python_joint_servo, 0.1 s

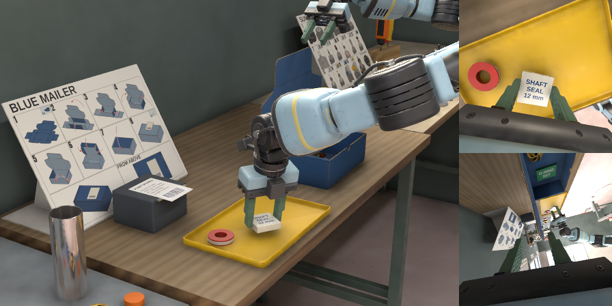R joints 97 29 -63 69 118 -72 123, 606 -73 1083, -2 83 -56, -100 0 3, 44. L joints 86 75 -91 97 83 -55 -12, 453 456 815, 17 -12 -98, -56 -83 0, 54. Torso joints 457. Base. Camera -187 1602 1436, 50 -79 -34, -85 -53 0
right.servo_j([1.685, 0.513, -1.104, 1.198, 2.066, -1.256, 2.149])
right.gripper.move(0.044)
left.servo_j([1.498, 1.313, -1.590, 1.689, 1.454, -0.954, -0.212])
left.gripper.move(0.054)
torso.move(0.457)
base.move(0.000, 0.000, 0.000)

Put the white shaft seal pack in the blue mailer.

right.servo_j([1.685, 0.511, -1.104, 1.193, 2.066, -1.258, 2.147])
left.servo_j([1.566, 1.360, -1.527, 1.808, 1.450, -1.085, -0.108])
left.gripper.move(0.050)
